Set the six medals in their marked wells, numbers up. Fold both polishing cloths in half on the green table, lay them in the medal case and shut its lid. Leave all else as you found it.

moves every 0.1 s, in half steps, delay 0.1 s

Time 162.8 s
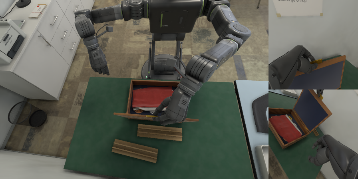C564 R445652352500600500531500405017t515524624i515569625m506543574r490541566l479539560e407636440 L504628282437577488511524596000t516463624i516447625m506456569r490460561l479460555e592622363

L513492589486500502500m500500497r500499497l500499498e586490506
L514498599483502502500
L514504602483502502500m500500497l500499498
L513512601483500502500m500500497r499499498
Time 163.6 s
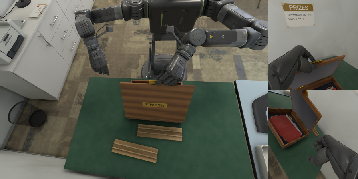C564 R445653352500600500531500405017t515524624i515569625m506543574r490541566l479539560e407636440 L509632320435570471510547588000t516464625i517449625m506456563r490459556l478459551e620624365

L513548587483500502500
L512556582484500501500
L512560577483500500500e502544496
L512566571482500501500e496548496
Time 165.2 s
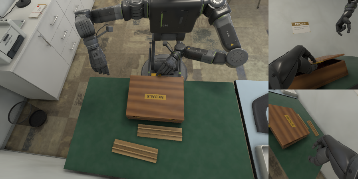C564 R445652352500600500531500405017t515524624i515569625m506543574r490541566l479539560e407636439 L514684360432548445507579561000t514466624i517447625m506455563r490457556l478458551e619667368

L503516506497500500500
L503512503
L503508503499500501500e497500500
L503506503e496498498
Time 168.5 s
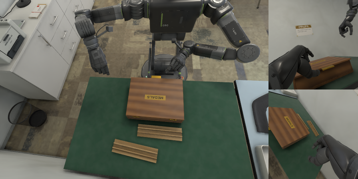C564 R445652352500600500531500405017t515524624i515569625m506543574r490541566l479539560e407636440 L529679362432546443507581558036t515488625i515419625m506456573r490461563l479461558e634662372

L537452443r500499501e557442523
L529464455r500499501e541458519
L521474469r500499501e528472515
L510486485e513486507
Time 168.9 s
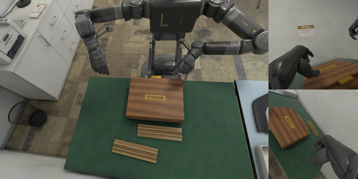C564 R445653352500600500531500405017t515524624i515569625m506543574r490541566l479539560e407636439 L536669350432546443507581558036t515488625i515418625m506457574r490460565l478461559e646650376

hold
hold
hold
hold
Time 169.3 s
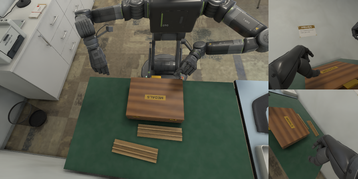C564 R445652352500600500531500405017t515524624i515569625m506543574r490541566l479539560e407636440 L538668348432546443507581558036t515488625i515418625m506457574r490460566l478461559e648648377

hold
hold
hold
hold
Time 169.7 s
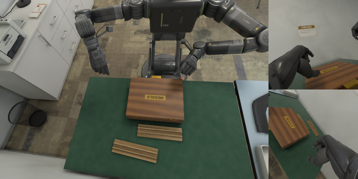C564 R445652352500600500531500405017t515524624i515569625m506543574r490541566l479539560e407636440 L538668348432546443507581558036t515488625i515418625m506457574r490460566l478461559e648648377

hold
hold
hold
hold
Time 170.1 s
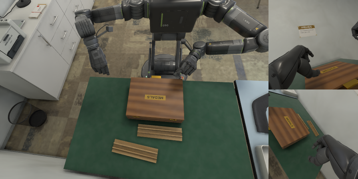C564 R445652352500600500531500405017t515524624i515569625m506543574r490541566l479539560e407636440 L538668348432546443507581558036t515488625i515418625m506457574r490460566l478461559e648648377

done
